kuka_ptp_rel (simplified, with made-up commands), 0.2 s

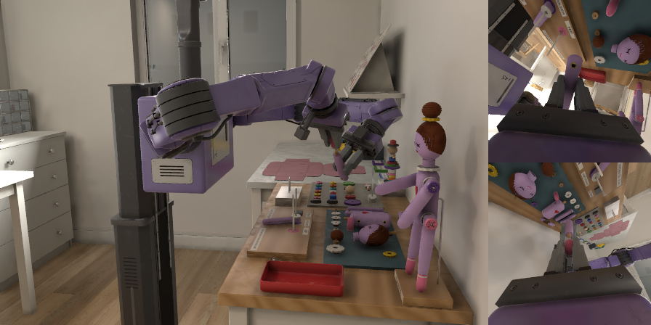R joints 120 64 77 123 -40 -61 5, 441 -84 276, 18 68 -71, -92 37 12, 16. L joints 92 25 89 75 -5 -107 -32, 464 -4 192, -56 -51 -65, 80 -52 -29, 22. Torso joints 679. Base. Camera 451 -1228 438, -20 96 -19, 98 20 -2

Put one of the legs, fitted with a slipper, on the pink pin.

R: PTP_REL {A1 0.02, A2 -0.10, A3 -0.02, A4 -0.06, A5 -0.03, A6 0.05, A7 0.01}
R: GRIP(0.1)
L: PTP_REL {A1 -0.11, A2 0.30, A3 0.10, A4 0.23, A5 0.16, A6 0.25, A7 -0.06}
L: GRIP(0.3)
